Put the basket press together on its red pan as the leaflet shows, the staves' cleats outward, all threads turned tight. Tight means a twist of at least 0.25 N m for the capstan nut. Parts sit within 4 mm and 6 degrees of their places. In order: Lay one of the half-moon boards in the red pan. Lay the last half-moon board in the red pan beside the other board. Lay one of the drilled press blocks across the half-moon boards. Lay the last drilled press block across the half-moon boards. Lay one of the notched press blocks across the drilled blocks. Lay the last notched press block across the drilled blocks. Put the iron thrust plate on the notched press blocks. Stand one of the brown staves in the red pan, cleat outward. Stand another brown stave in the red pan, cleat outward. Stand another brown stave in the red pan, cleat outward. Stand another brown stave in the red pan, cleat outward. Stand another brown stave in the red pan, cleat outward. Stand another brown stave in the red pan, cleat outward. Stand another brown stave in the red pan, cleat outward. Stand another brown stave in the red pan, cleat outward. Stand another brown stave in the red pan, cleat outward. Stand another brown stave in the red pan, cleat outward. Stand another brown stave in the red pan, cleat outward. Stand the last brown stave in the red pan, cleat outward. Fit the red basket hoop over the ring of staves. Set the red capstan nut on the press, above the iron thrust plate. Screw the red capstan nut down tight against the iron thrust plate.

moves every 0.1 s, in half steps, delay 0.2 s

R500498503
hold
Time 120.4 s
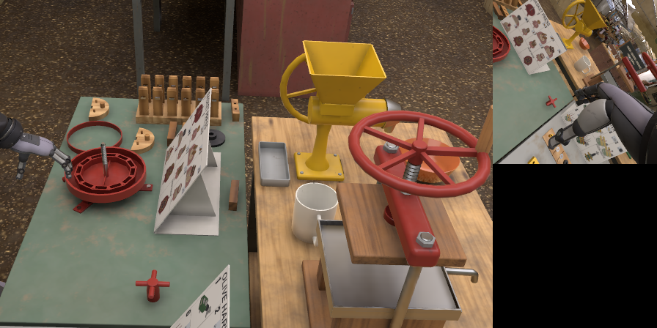C537 R400702497500600500595500530080t513490603i518589604m503590605r489590602e323703468

Ri501500500r500491501
Rm501500500r500464495
Ri502500500m502500500r502446473
Rr502456456
Rr502479460
hold
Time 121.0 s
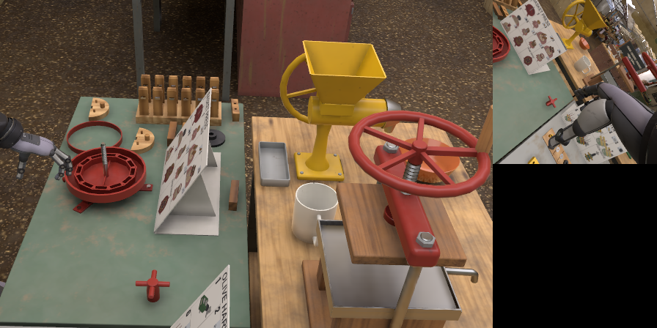C537 R400702497500600500595500530080t513490603i519589604m505590605r490544588e323703468

hold
Rr500500497
R499494501
R499480501e500482500
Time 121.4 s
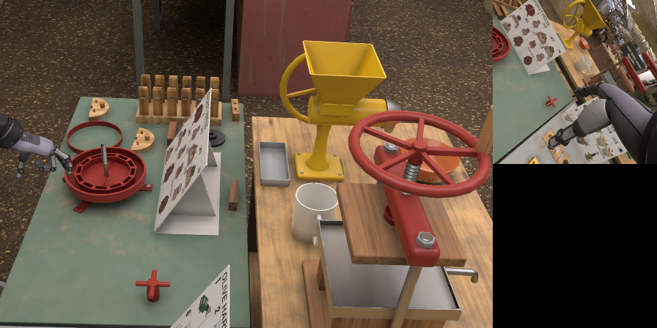C537 R400702497500600500595500530080t513489603i520589604m505590605r491533557e323703468

R499460501e500464500
R497444503e500448500
R498438504e501442501
R498442504e501444501
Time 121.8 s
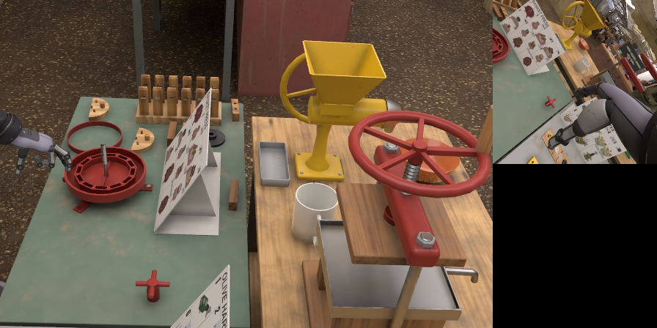C537 R400697497500600500595500530080t513489603i520589604m505590605r491533555e323698468

R500456503e499454499
R499474501
hold
hold
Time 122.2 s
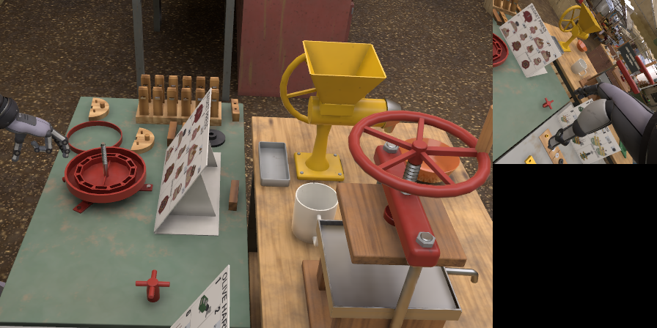C537 R400689497500600500595500530080t513489603i520589604m505590605r491533555e323690468

hold
hold
R500498503 B501502500
B505508500
B509516499
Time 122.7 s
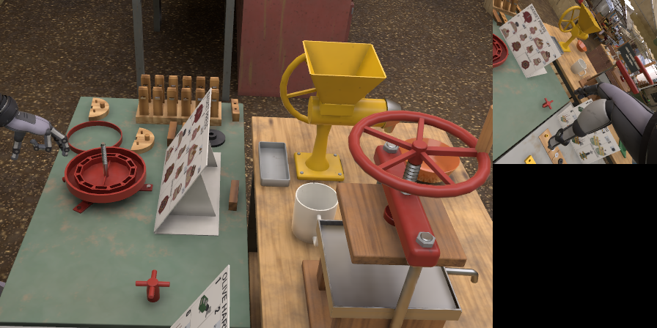C537 R400689497500600500595500530080t513489603i520589604m505590605r491533555e323690468

B514523499
B518530499
B522537498
B525543498
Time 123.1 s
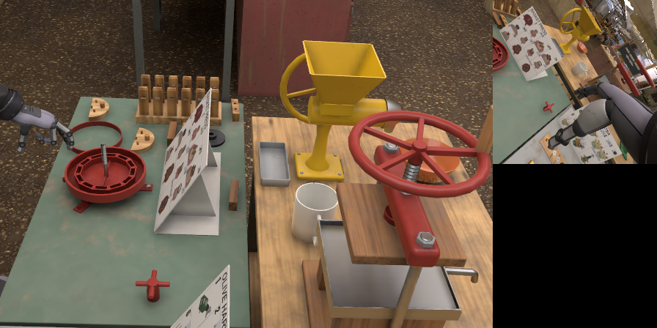C537 R402689507500600500595500530080t513489603i520589604m505590605r491533555e325690478

B529548498
B531552498
B533556497
B535559497
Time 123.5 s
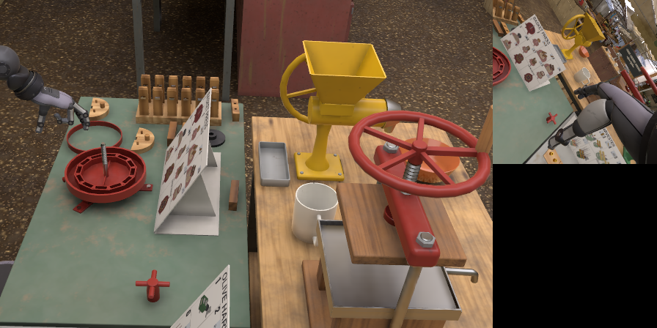C537 R407689528500600500596500529080t513489603i520589604m505590605r491533555e330690500

B537561498
B537562498
B537562497
B536562497
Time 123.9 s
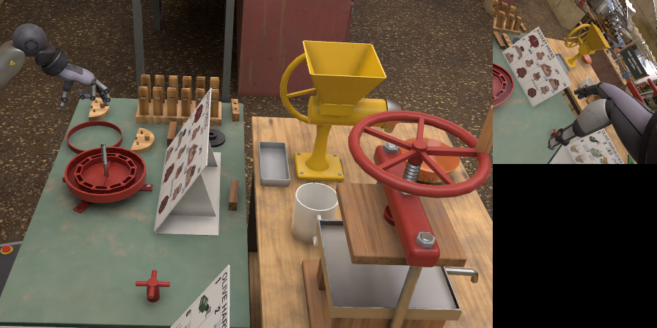C537 R413689553500600500596500529080t513489603i520589604m505590605r491533555e335690521

B535560497
B534557498
B532553498
B529549498
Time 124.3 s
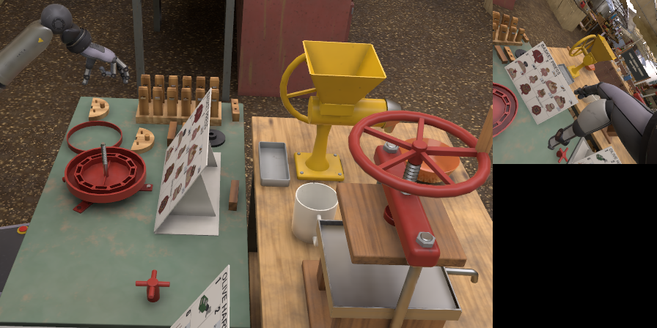C537 R420689584500600500596500528080t513489603i520589604m505590605r491533555e343690557

B526544498
B523538498
B519532499
B515525499
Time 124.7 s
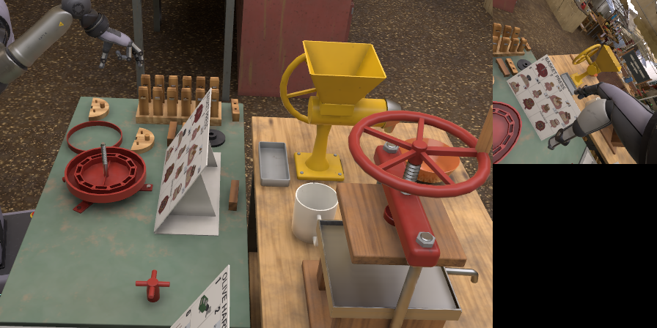C537 R426689605500600500596500527080t513489603i520589604m505590605r491533555e348690578

B511518499
B506510499
hold
hold
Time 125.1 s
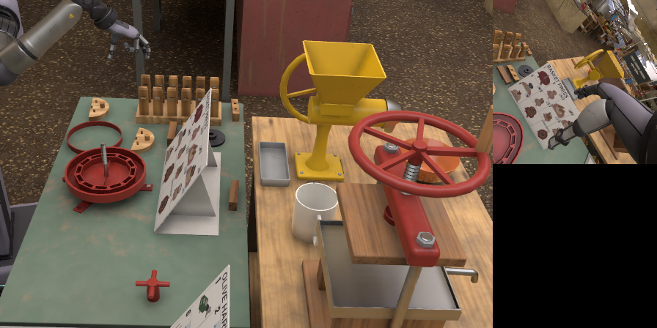C537 R428689614500600500596500527080t513489603i520589604m505590605r491533555e350690587

R496484504t500502501i500497501m500498500 B500500500
R496476520t500505502i500495502m500497501
R496494552500496500500t500520504i500488503m500490501r500501498
R495530578500488500500t500505501i500495500m500493500r500501500
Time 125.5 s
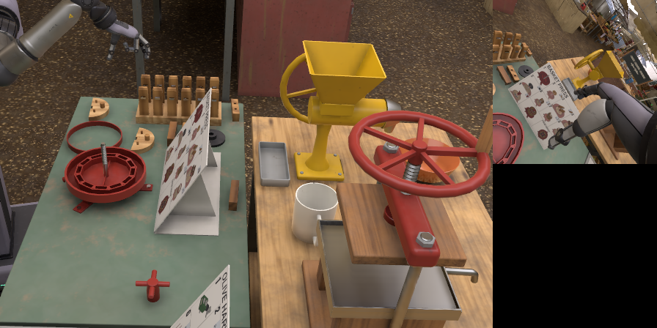C537 R428688614500600501596500527080t513491604i520587605m505588605r491533555e350689588

R499574593500464500500t500503499i500495499m500492499
R503602601500436500500t500501498i500498498m500497499r500500501
R505618606500418500500t500506499m500496500
R505620612500412500500i500493499m500495500
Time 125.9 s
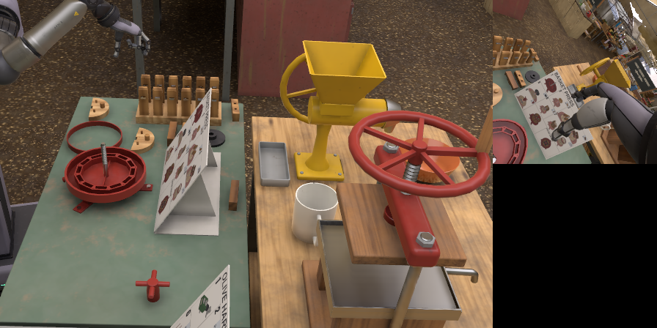C537 R428696627500600500591500542065t513500605i520577606m505579605r491534555e351690588

R503620616501416499500t500506499i500497500m500495500
R500618619501422499500t500502500i500496500m500495500e543484523
R500618619503426500500t500504500i500496500m500495500
R499618617503430500500t500504500m500495500
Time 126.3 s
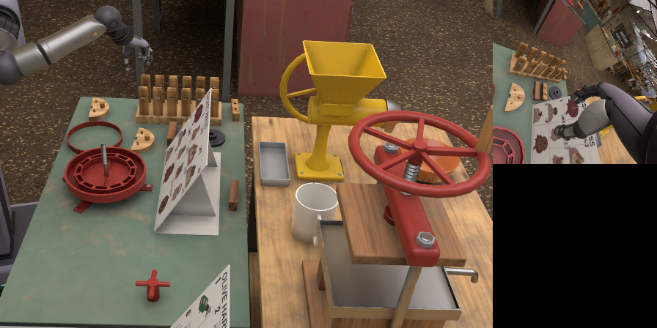C537 R429716646500600499561501579053t513507605i520572606m505574605r491534555e355689590

R499624609501436499500m500496500
R500632600501442499500t500508499i500496499m500495499
R499642585501452499500t501521496i499489498m500489497r500500498
R498650569501460499500t500499500i501500500m500499500r500499500e567526555
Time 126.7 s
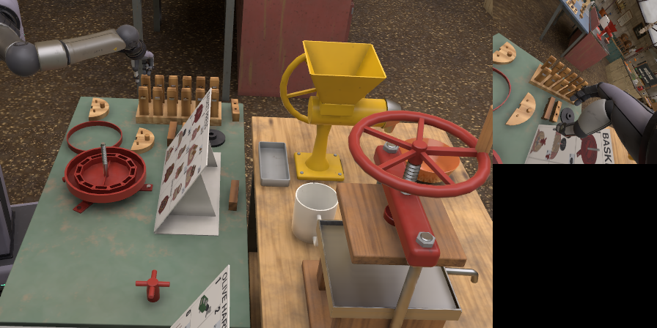C537 R429736664500600500528500596043t513512605i520568605m505568605r491534555e366686597

R498656551501472499500i501503501m500503501r500500501e560546551
R498660534501482499500i501506501r500500501
R498664518
R497662508
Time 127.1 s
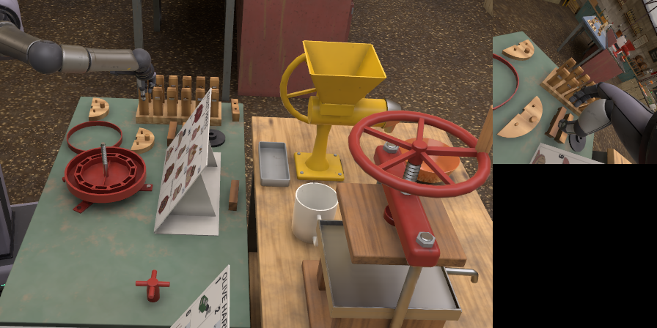C537 R429761673500600500509500600041t513513605i520567606m505567605r491534555e376691606

R497650503499498499500
R499630501
R499588501
hold
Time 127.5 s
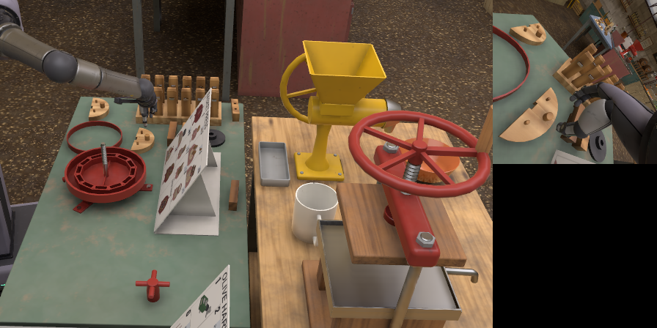C537 R429786674500600500507500600044t513511605i520568605m505568605r491534555e382702612

hold
hold
hold
hold
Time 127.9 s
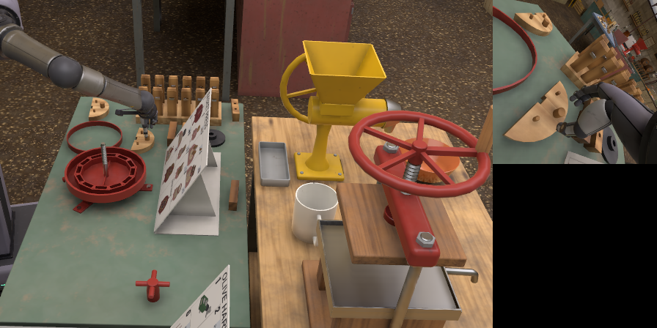C537 R429792674500600500507500600044t513511605i520568605m505568605r491534555e383705614

hold
hold
R497496503
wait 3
R494510503t500502500
R493524504t500506500i500497500m500498500
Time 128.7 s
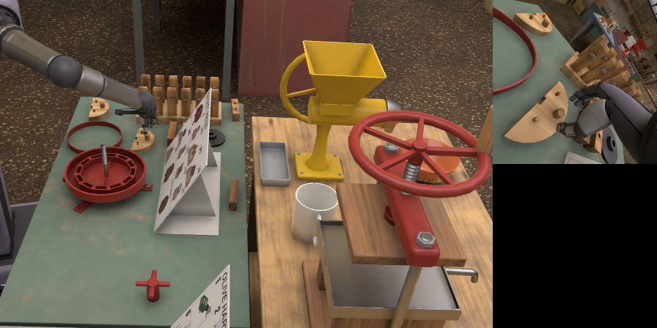C537 R429791674500600500507500600044t513511605i520568605m505568605r491534555e383705614

R491536505t500504500i500496500m500497500
R494538503t500505500i500495500m500495500
R497528503t500504500i500495500m500495500
Rt500504500i500495500m500495500
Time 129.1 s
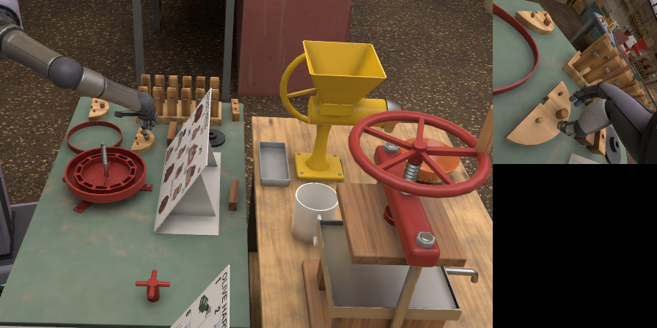C537 R428795675500600500507500600037t513515605i520565605m505566605r491534555e383708615

Rt500502500i500498500m500499500
Rt500506499i499496499m500497499r500500499
Rt500504500i500494500m500495500r501500500
Rt500504500i500495500
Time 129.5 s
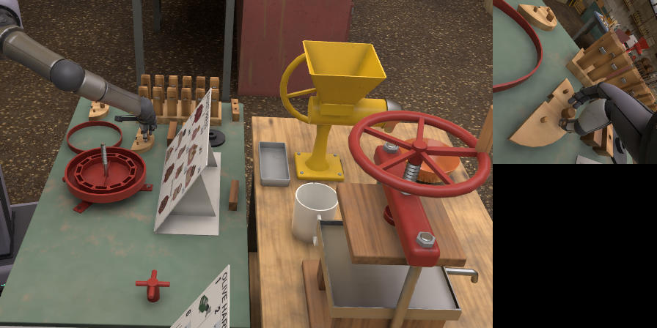C537 R428798675500600500507500600029t513519605i520560605m505561605r491534555e383709616

Rt500503500i500496500r500500501
Rt500504500i500495500m500495500
Rt500504500i500495500m500495500
Rt500504500i500495500m500495500
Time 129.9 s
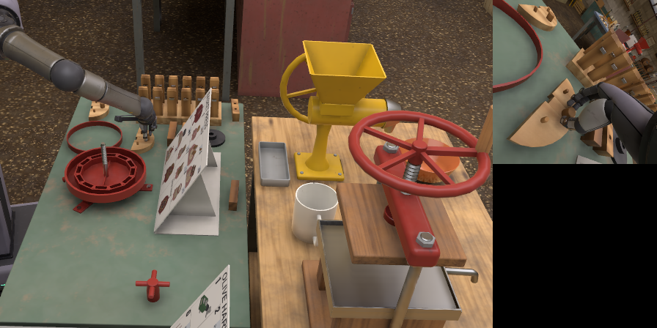C537 R428798675500600500507500600019t513523604i520554605m505556605r492534556e383709616

Rt500498500i500495500m500495500
Rt500501500i500499500m500499500
Rt500507498i499498499m500498499r500500499
Rt501513496i499497498m500498498r500500497
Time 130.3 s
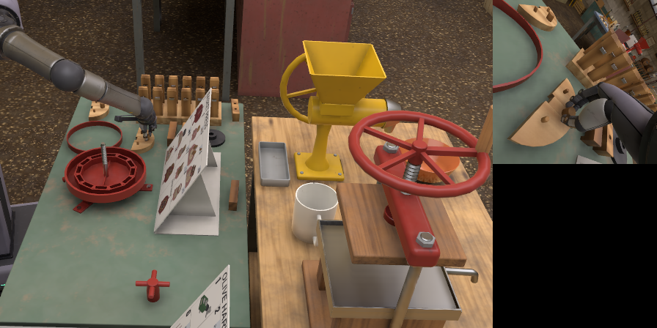C537 R428798675500600500507500600013t513524605i520549606m505551606r492534556e383709616

Rt501513496i499496498m500496498
hold
Ri499494498m500494497r500500498
Rr500500498
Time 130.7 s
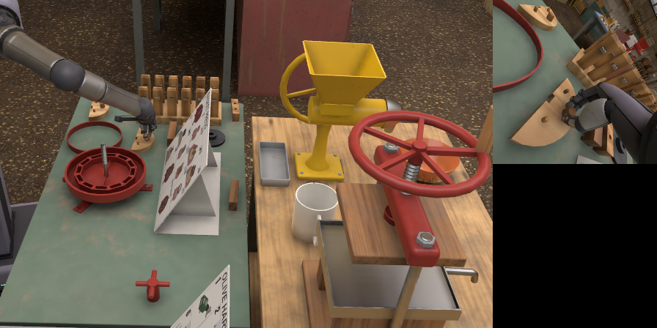C537 R428798675500600500507500600011t513527604i520550605m505552605r492534553e383709616

Rr500500498
hold
Rm500495498r500500498
hold
R497478500
R499440499i499495499r500501498
R501402483500498500500e479448459
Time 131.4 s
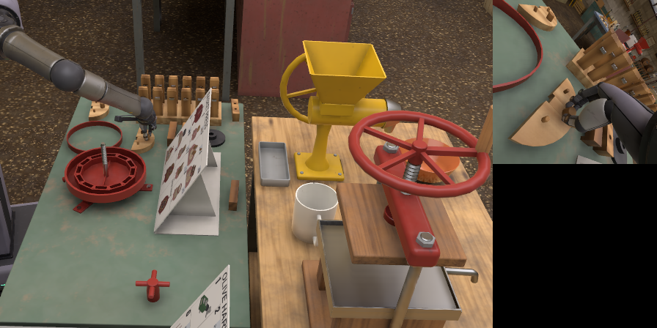C537 R428798675500600500507500600010t513527604i520549605m505551605r492534549e383709616

R505378458
R502380422500496503500
R501396391500496506500i499495498r500501499
R495424367500494508500
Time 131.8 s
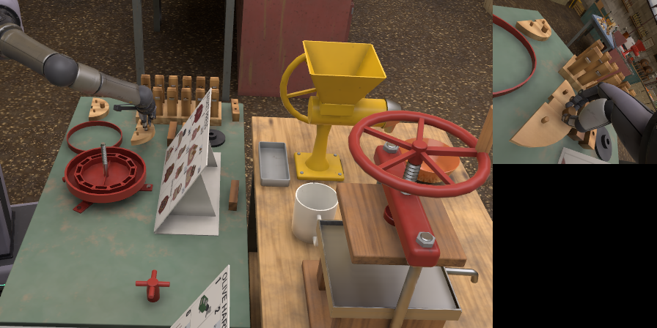C537 R429784671500600500506500600010t513527604i520549605m505551605r492535548e381702611

R484452352501492510500
R476476343501490513500
R469496341501490513500
R469506341499492511500
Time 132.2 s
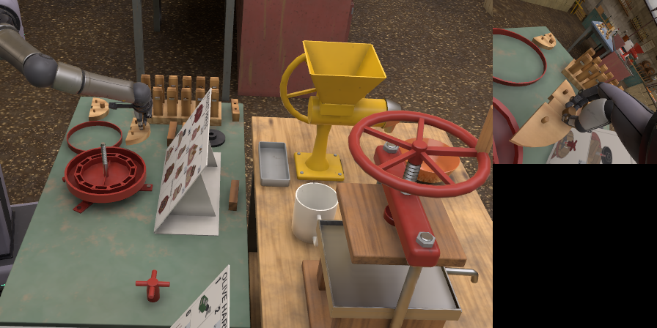C537 R427771646495600500502500600010t513527604i520549605m505551605r492536547e369697598

R473516343500494508500
R478524363
R485532397
R491530440499498501500
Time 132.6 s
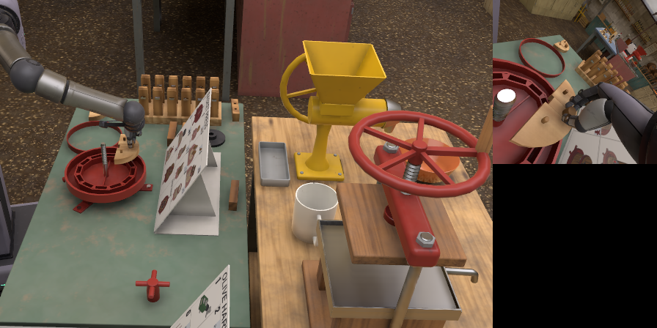C537 R422773621490600501498499600010t513527604i520549605m505551605r492536547e363699594

R497520473
hold
hold
hold
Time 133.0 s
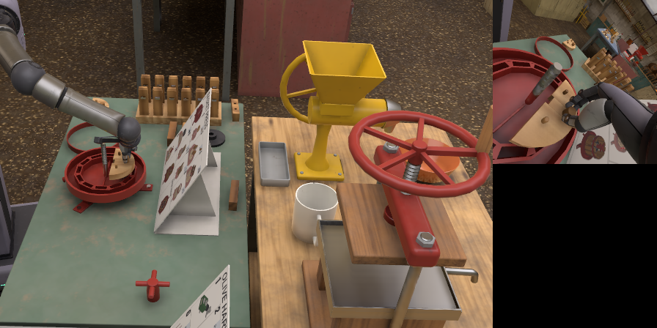C537 R421778613490599500498500600010t513527604i520549605m505551605r492536547e364700595

hold
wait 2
R484504501501502499500
R470510500503502500500
R468522497503504500500
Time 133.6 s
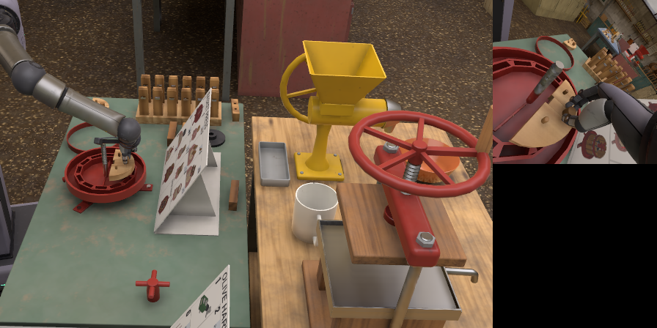C537 R421778613490599500498500600010t513527604i520549605m505551605r492536547e364700594

R475530499503502500500
R486538499
R494538503
R497528503
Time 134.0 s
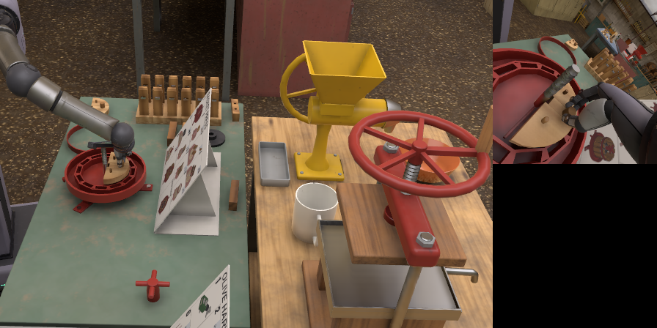C537 R416783612490599502499498600010t513527604i520549605m505551605r492536547e362701593

hold
hold
hold
hold
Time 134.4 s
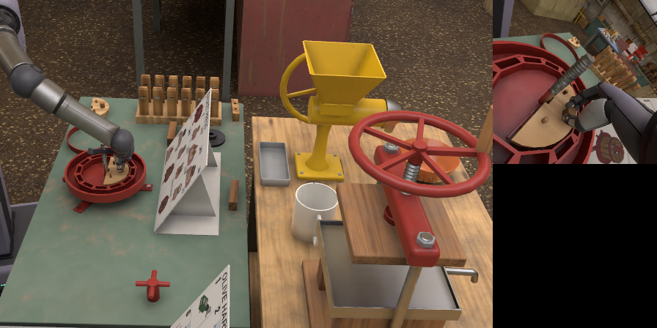C537 R416786612490599502499498600010t513527604i520549605m505551605r492536547e363702594

R499502501
R497508503t501508498i499496499m500496499
Rt500503500i500499500m500499500
Rt500499500i500501500m500501500
Rt500498500i500502500m500502500
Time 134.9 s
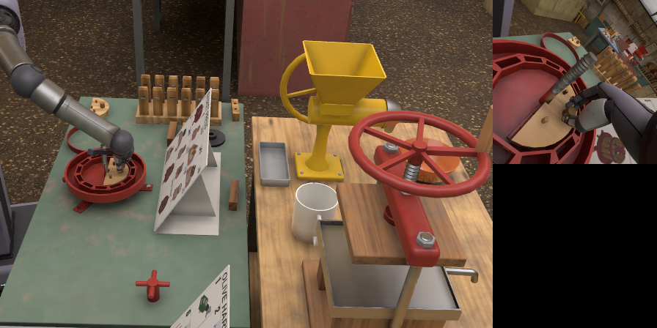C537 R416787612490599502499498600011t513526604i520549605m506552605r492536547e364703594

Rt500497500i500504500m500503500
Rt500496500i500505500m500504500
Rt500491500i500511500m500509500r500499504
R499498501t500493500r500498505
